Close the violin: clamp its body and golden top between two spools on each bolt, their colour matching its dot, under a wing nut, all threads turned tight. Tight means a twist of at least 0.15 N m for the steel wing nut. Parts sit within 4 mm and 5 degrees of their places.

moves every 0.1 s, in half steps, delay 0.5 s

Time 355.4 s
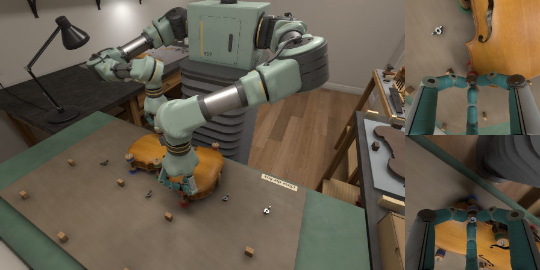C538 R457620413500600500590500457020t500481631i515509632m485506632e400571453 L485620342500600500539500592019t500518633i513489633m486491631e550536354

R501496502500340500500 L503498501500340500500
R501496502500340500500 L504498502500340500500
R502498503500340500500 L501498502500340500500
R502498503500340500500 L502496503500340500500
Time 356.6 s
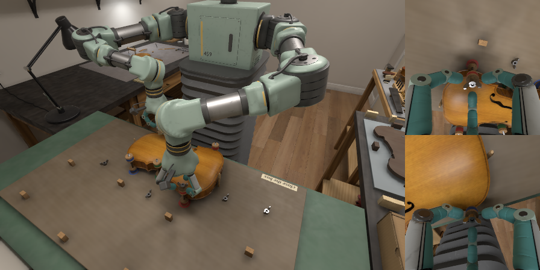C538 R457620413500600500471500596037t500474633i523513632m477513633e397548447 L485620342500600500405500468037t500526633i523486633m477487633e553544354

R501496502500340500500 L503498501500340500500
R501496502500340500500 L503498501500340500500
R501498502500340500500 L501498502500340500500e498542508
R501498502500340500500 L501498502500340500500
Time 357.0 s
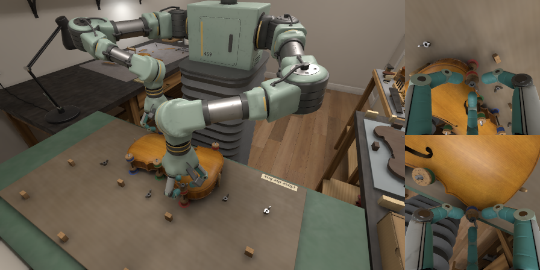C538 R457620413500600500409500541037t500474633i523513632m477513633e398540445 L485620342500600500462500408037t500526633i523486633m477487633e554548354

R501498502500340500500 L501498502500340500500
R501498502500340500500 L502498503500340500500
R501498502500356500500t500505500i496498500m504497500 L502498503500354500500t500495500i495503500m504502500
R501498502500402500500 L502498503500402500500
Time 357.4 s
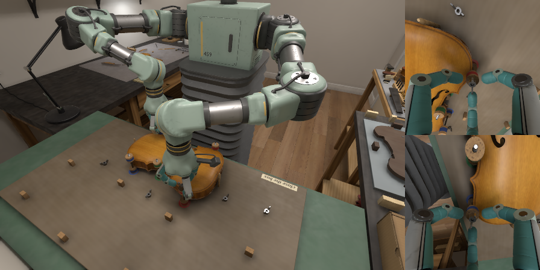C538 R457620413500600500409500458037t500474633i523513632m477513633e401532442 L485620342500600500545500411037t500526633i523486633m477487633e554553354

R501500502500452500500i496498500m505497500 L501500502500452500500m504502500
R501500502500490500500t500503500i496498500m505498500 L501500502498490501500t500497500i495503500m504503500
R502500503500506500500t500503500i496498500m505498500 L501500502498506501500t500502500i495503500m504503500
Rt500503500i496497500m505498500 Li495503500m504503500
